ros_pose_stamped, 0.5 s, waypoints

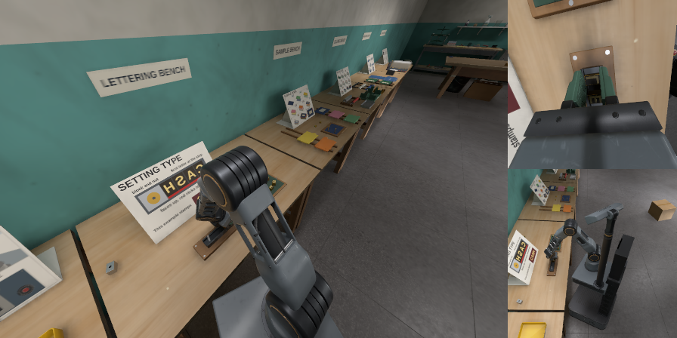R 450 53 62, 20 -44 -87, -91 -41 0, 24. Base. Camera 16 132 732, 68 -31 -66, -42 -91 0
pose: {position: {x: 0.4501, y: 0.0533, z: 0.0624}, orientation: {x: 0.813, y: -0.525, z: 0.213, w: 0.134}}
gripper: {position: 0.0243}
base: {forward: 0.0000, left: 0.0000, turn_left: 0.000}

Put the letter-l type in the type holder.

pose: {position: {x: 0.4507, y: 0.0521, z: 0.0623}, orientation: {x: 0.813, y: -0.524, z: 0.213, w: 0.139}}
gripper: {position: 0.0393}
